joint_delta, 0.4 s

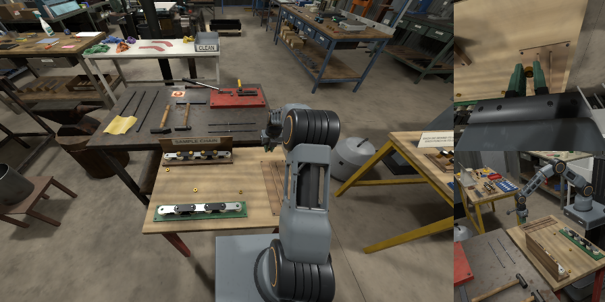R joints 8 41 87 0 52 -8, 576 -74 105, 0 0 -100, 0 -100 0, 16. Torso joints 518. Base. Camera 18 163 724, 66 -3 -75, -5 -100 0

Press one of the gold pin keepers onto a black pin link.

R384401677503425614491
